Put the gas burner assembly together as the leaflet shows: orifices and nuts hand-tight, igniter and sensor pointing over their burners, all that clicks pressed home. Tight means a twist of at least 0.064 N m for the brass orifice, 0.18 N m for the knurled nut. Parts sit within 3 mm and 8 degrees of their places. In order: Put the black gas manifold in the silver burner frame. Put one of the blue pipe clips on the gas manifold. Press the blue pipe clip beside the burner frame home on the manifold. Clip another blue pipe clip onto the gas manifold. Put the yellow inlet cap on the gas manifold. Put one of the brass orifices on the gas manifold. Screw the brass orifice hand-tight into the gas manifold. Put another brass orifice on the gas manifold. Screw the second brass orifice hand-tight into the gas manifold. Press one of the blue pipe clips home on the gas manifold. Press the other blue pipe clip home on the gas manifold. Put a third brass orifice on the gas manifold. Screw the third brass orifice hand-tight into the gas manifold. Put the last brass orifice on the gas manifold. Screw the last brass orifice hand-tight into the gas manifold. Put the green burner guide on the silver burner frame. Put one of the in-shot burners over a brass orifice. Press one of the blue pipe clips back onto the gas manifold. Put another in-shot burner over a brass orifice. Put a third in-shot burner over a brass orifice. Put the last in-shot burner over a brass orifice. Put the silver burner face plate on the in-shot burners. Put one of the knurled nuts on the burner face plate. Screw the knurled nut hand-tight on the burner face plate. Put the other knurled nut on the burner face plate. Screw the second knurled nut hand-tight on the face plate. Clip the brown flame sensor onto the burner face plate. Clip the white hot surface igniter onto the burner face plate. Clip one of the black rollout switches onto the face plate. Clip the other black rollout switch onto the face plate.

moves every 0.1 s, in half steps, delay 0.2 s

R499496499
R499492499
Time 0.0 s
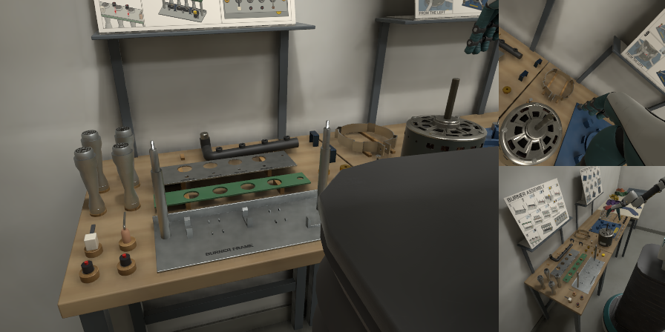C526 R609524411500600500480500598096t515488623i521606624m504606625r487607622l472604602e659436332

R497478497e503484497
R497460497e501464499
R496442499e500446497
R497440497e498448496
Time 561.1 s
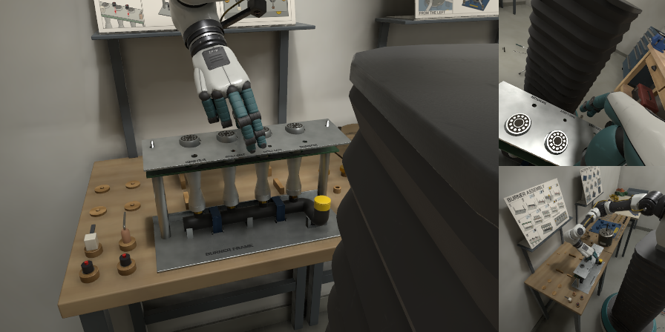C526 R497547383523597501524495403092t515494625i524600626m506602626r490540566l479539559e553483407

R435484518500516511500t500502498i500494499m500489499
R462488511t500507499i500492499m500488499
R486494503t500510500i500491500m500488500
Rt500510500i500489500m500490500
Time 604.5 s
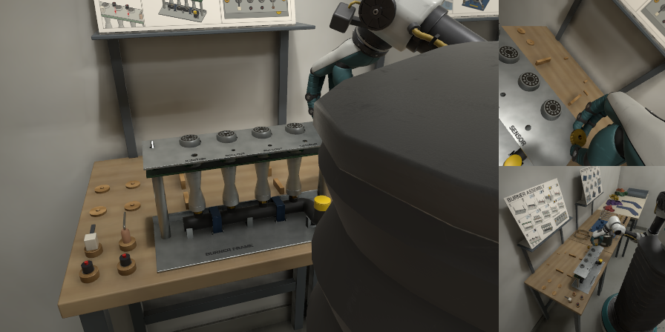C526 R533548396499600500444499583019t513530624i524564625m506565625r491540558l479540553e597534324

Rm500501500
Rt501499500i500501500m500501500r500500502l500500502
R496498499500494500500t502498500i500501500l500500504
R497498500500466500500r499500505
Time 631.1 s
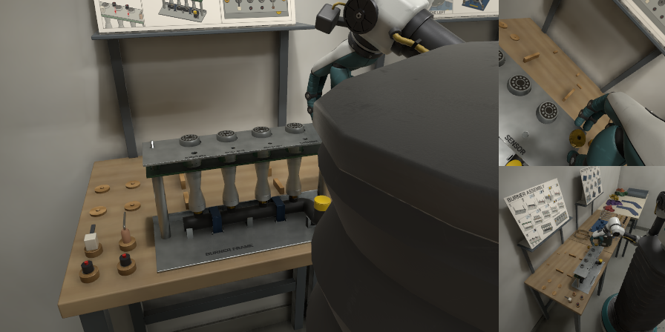C526 R533548397500600500454500589036t514521624i523572625m506573625r490541561l479540555e591535320

Rt500501500i500501500r500499503l500500502
hold
Rr500501501
Rr500501501
Rr500501501
R499496499
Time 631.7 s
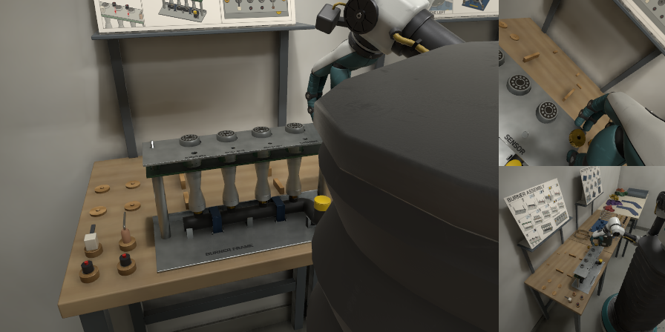C526 R533548397500600500454500589035t515522624i523572626m506572625r490540565l478539559e591535320

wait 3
R496498499500464500500
R496498499500426500500
R499498499500406500500
R500498497499406501500t500501500i500498500
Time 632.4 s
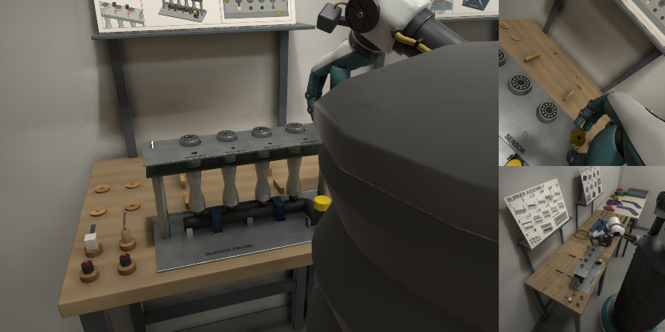C526 R533548397500600500449500586035t515522624i523572626m506572625r490540566l479539559e594535322

R498498496499406501500t500504500m500499500
R496496496499400501500t501515497i500493499m500494499r500500498l500500499
R494496497499420501500t501506499i500497500m500498500r499500500l501500500
R494494500499458501500t501514496i499491498m500492498r500500498l500500498
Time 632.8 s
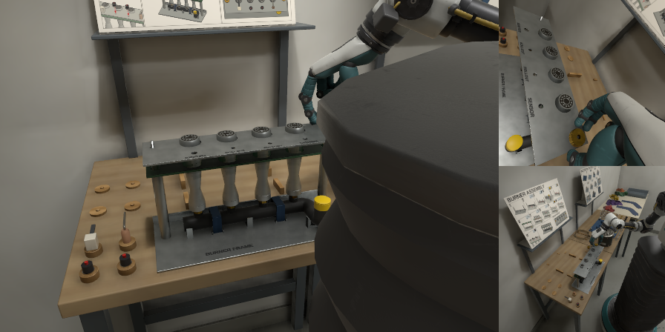C526 R534548397500600501408500540033t515523624i523570625m506572625r490540566l479539559e621520346

Rt499494501i500502500m501500501r500500501l500500501
R496496499i501502500
Rt499503500i500499500m500500501
Rt501518495i499491498m499492497r500500498l501500498
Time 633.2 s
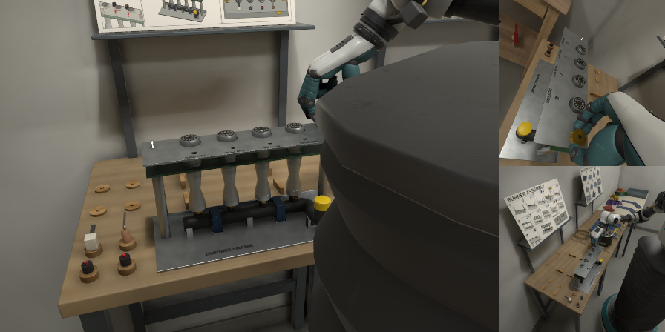C526 R534548396500600500400500506021t516530623i523565625m506566624r490540564l478539558e626510358

Rt503529489i498485496m499486494r500500497
Rt503529488i498486495m500488494l501500497
Rt503529488i498485495m500488495r500500497l501500497
Rt502528489r500500497
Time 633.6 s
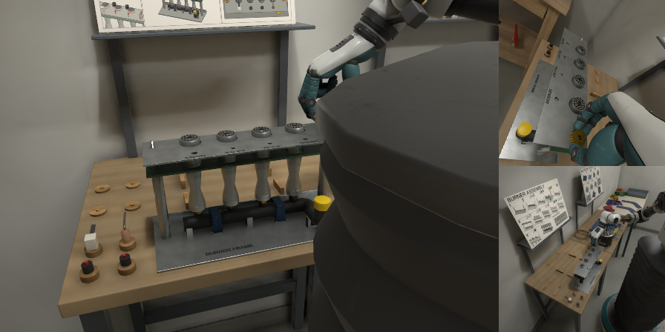C526 R534548396500600500400500506018t516531623i523564625m506564624r490540564l479539558e626509358

Rr500500497l500500498
Rr500500497l500500498
hold
R496498499500504500500t502529488r500501498l500501498
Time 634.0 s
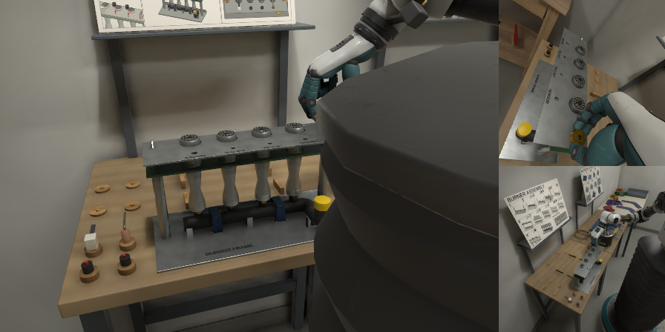C526 R534548396500600500400500506017t516531624i523563625m506564624r491540560l479539555e626509358

R496498499500524500500
R496498499500546500500
R496498499500560500500r499501499l500501499
R496498499501562499500
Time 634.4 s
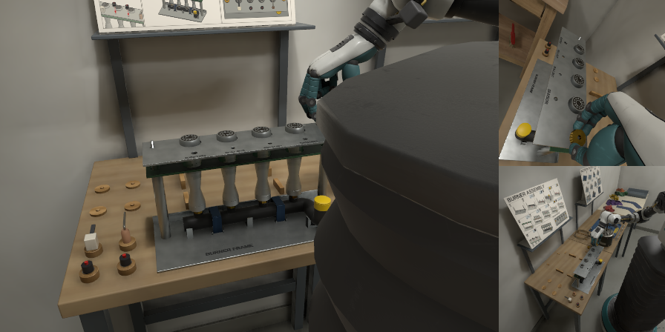C526 R534548396500600500401500511017t515531624i524563624m506564624r491541558l479540552e626510357

R496500502501564499500
R496498502501564499500t510528488i498488496m499487495r500501499l500501499
R497498503501564499500
R499498504501564499500t515528488r500501499
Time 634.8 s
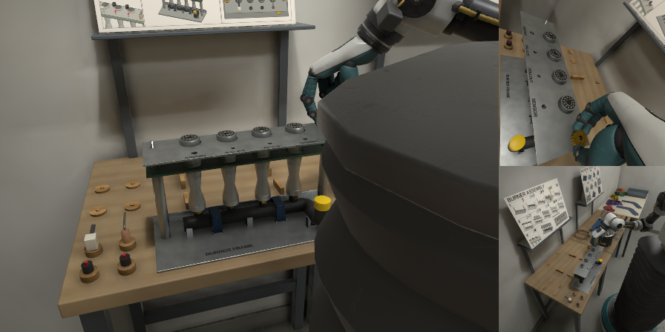C526 R533548396499600500413500549016t508532623i524561624m507565624r490542557l478541552e618523342

R499500504500564497500
R497500500499560499500t517528488i496487495
R494498497499540499500
Rt518527489i496484494m500491496
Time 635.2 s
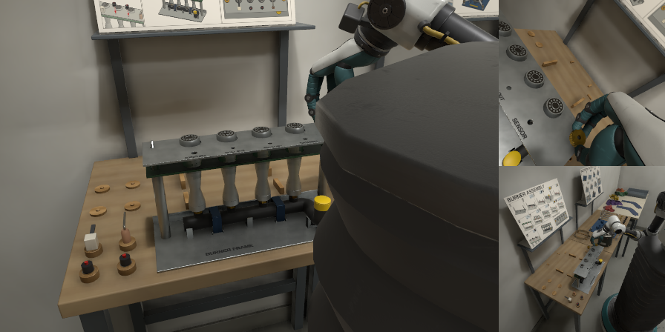C526 R534548397499600500440499580014t507533622i525562625m506563624r490543556l478542551e599533326

hold
Rt519527488m500494497
R496498499500500500500
hold
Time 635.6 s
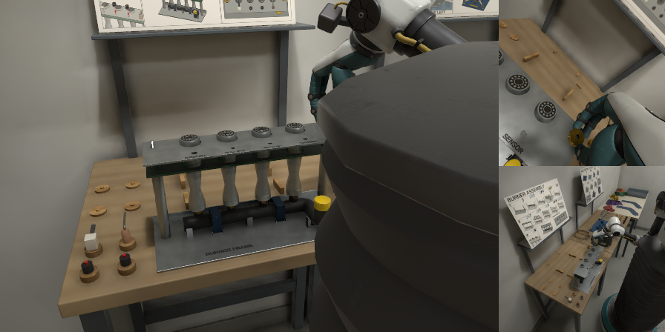C526 R534548397500600500454500589013t507534622i524563625m506560623r490543556l478542551e591535321

Rt520527488i497482493
hold
hold
Rt511516495i498489496m500498499
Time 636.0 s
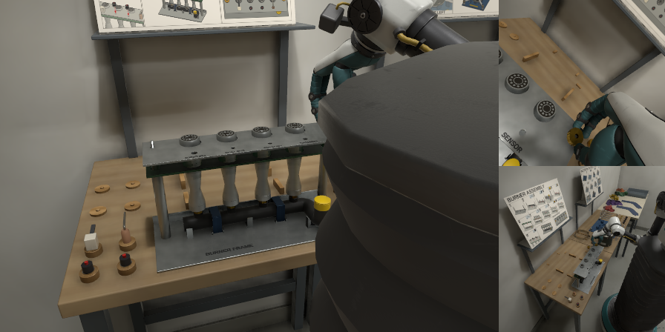C526 R534548397500600500454500589012t510534622i524564625m506559622r490543556l478542551e592535321

Rt501502500i500499500m500500501
Rt500498500i500502500m500502500
R493498496t501497500i500504500m500504500
Rt503492500i500508500m500509500r500499502l500499501
Rt506491501i499506500m500511501r500499504l500498504
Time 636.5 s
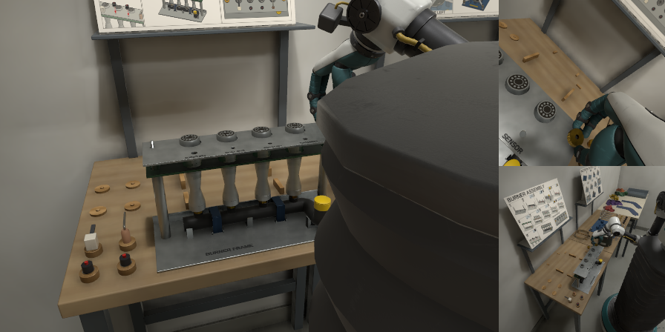C526 R534548397500600500454500589017t507531623i525565625m506561623r490543556l478542551e591535321

Rt506492501i499503500m501509502l501498506
Rt504497501m501503502r500499506l500499504
Rl500500503
Rr500499505
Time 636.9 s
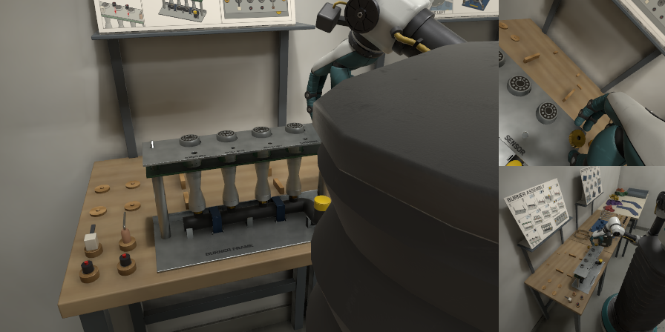C526 R533548397500600500454500589035t514522624i524572625m506572624r490541560l478540555e591535321

Rr500500502l501500502
Rr500500502
hold
Rl500499501
R496498496500494500500
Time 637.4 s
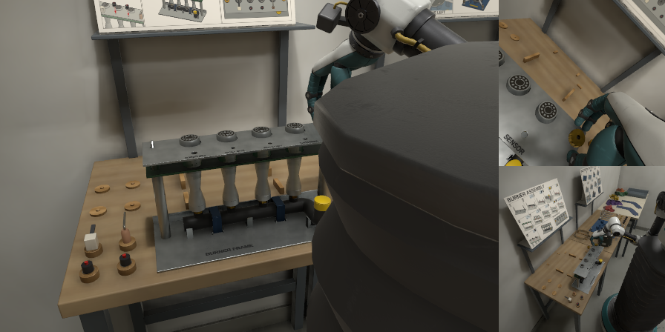C526 R534548397500600500454500589035t515522624i524572625m507572625r490540566l479540558e591535321

R493498493500482500500
R493498496501456499500
R496498499501430499500i500499500m500499500
R500498500500412500500t500504500i500498500m500498500
R501498499499408501500t502518496i499492498m499491497r500500498l501500498
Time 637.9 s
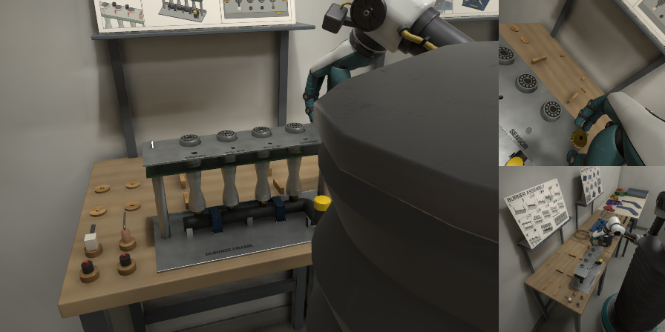C526 R533548396500600500443500582035t515522624i524572625m507572625r490540566l478539559e596534324

R500496497499420501500t501507499i500497499m499496499r500500499l501500500
R496496496499452501500t501517495i499491498m499491497r500500498l500500499
Rt500512496i499494499m500494498r500500497l501500497
Rt499505499i500497500m500497499
